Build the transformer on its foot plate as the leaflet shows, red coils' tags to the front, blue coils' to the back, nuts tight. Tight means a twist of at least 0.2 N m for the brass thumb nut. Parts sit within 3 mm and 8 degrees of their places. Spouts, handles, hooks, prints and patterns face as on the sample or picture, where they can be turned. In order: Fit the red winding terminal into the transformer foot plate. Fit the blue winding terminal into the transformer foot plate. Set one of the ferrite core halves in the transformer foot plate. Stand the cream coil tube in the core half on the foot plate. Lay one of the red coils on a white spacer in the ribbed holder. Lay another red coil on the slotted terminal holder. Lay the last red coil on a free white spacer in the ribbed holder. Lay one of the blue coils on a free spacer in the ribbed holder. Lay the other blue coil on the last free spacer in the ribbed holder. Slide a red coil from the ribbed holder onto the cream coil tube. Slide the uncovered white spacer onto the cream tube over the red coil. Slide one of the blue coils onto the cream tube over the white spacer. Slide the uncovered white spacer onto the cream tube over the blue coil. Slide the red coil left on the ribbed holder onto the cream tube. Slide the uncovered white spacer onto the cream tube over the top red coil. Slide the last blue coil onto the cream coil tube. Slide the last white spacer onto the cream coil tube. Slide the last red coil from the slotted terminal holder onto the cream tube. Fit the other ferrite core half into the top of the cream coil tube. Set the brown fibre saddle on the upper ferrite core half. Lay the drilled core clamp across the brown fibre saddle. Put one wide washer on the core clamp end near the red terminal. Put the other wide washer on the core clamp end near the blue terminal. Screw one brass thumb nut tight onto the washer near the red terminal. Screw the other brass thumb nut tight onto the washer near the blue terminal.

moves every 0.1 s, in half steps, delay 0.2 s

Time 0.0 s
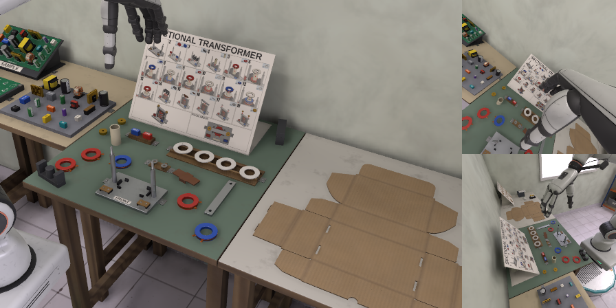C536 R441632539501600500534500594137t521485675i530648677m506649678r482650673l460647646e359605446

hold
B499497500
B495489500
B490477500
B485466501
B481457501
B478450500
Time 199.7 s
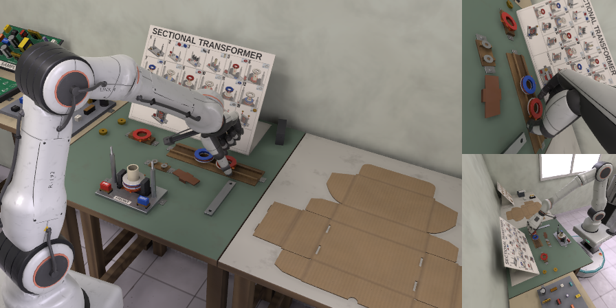C536 R505715542537593506487499599039t521525677i521609678m509562606r486557594l470555584e429602441

Rt500505500i500494500
Rt500500499i500499500
Rt500504499i500495499m500500499r500500499
Rt501509498i501490498m500500496r500500496l500501497
Rt501513498i502487498m500499495l501500496
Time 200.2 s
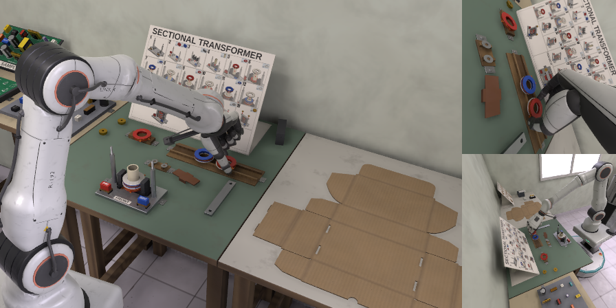C536 R505715542537593506487499599032t521530676i521604678m509562605r486557594l470555584e429602441

Rt501513498m500500495r500500496l501501496
Rt501513498i501488498m500500495r500500496l501501496
Rm500500496r500500496
Rm500500496r500501496l500501497
R499484497m500500496r500501496l500501497
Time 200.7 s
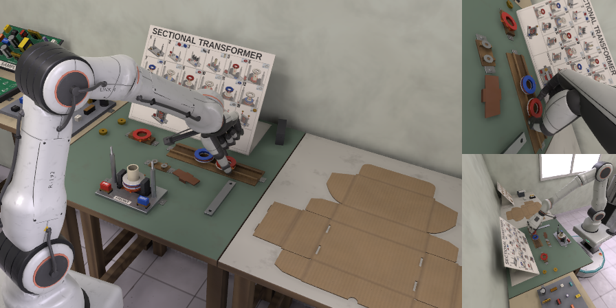C536 R505715542537593506487499599030t521531676i521602678m509562598r486557587l470557578e429602441

R497468497500502500500
R488444493500504500500m500500496r499501496l500501497
R475430488500508500500
R457436479500514500500m500501497r499501497l500501497
R438452472500518500500m500502498r500502498
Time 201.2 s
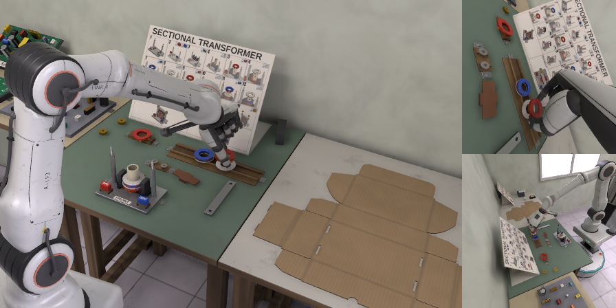C536 R502704541538592505491498600030t521531677i521602678m509562592r486558581l469559574e423600435

R432466469500520500500
R435474468500520500500
R437482469497520501500m500501499r499502499
R434482470497520501500
R434482470497520501500
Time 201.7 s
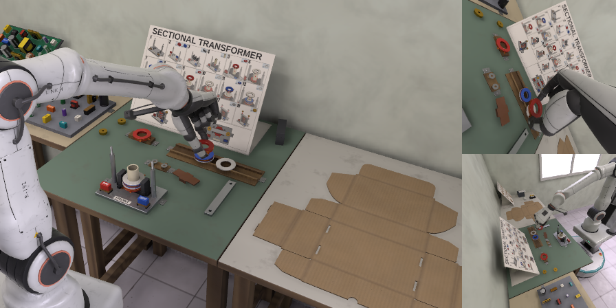C536 R484695533538593499509498600031t521531677i521602678m509564590r486560579l469559572e410599419

R431480467499522502500
R424476464499524502500
R415474460497528501500
R409474458498530499500
R413480460498528499500
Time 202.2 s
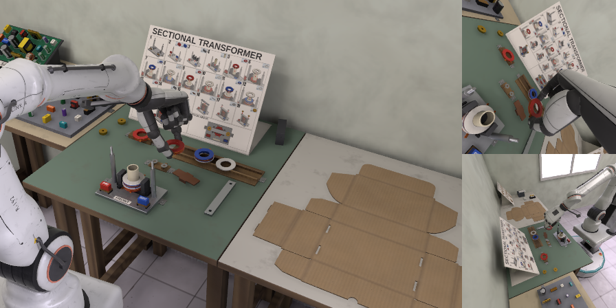C536 R464689523536593491531497595032t521531677i521602678m509564589r485561579l469559572e405601401

R418500462497526501500
R429524466497522503500
R457540479495514502500
R480546490495506502500
R494538498
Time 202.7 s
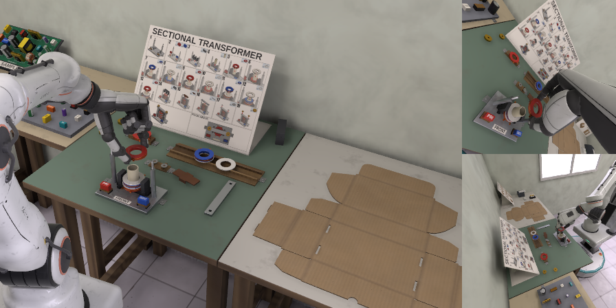C536 R444691514534593484551496586032t521531677i521602678m509564589r485561579l469559572e413603393

R499524497
R501510498
hold
hold
hold
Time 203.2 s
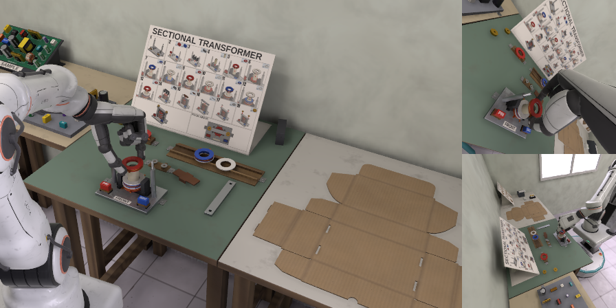C536 R444697513533593483551498586032t521531677i521602678m509564589r485561579l469559572e413602396

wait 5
R502500501
hold
hold
hold
R500502500500496500500
R500506500500494500500
R501508498500494500500
